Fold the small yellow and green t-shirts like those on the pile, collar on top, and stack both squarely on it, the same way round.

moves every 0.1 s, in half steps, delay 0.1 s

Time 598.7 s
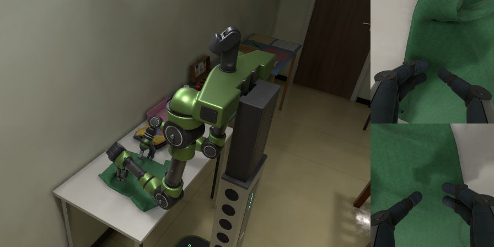C533 R467817634500600500566500575030t500475646i512523647m488523647e557771612 L442814591500600500534500594014t500516645i512485647m488485647e502770520

hold
R501502498
R501504498
R501504498
R500504500
R500504500
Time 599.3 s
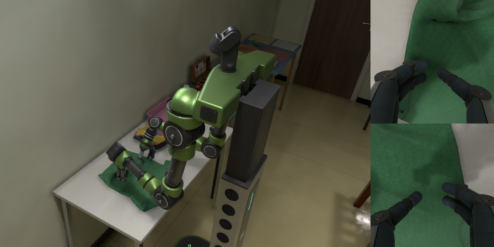C533 R467818634500600500566500575030t500475646i512523647m488523647e557771612 L442814591500600500534500594014t500516645i512485647m488485647e502770520

R500504500
R503504499
R503502499
hold
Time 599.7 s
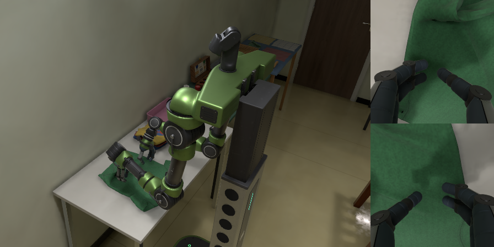C533 R467819634500600500566500575030t500475646i512523647m488523647e557771612 L442814591500600500534500594014t500516645i512485647m488485647e502770520

hold
L496496503t500506500i500494500m500495500
L489494506t500513500i500487500m500487500
L479492512500498500500
L468490516m500492500
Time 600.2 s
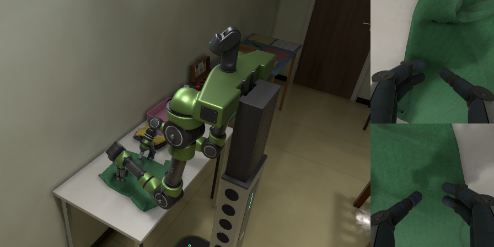C533 R467819634500600500566500575030t500475646i512523647m488523647e557771612 L441814591500600500534500594025t500522645i512480647m488480647e501770520

L459490521502496501500
L453490525502496501500
L450494527502494501500
L450500527
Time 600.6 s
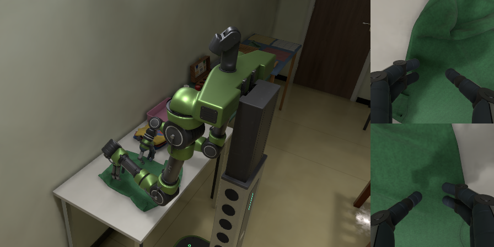C533 R467819634500600500566500575030t500475646i512523647m488523647e557771612 L435812594501600500532500595039t500529645i512472647m488472647e496769524

L452504526499494502500
L459506523
L467506518499496502500
L477506511
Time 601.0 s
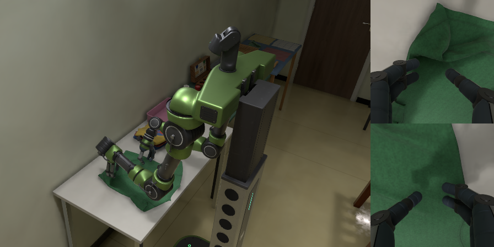C533 R467819634500600500566500575030t500475646i512523647m488523647e557771612 L427813599500600500529500596040t500529645i512472647m488472647e489767529

L488504507502498501500
hold
hold
hold
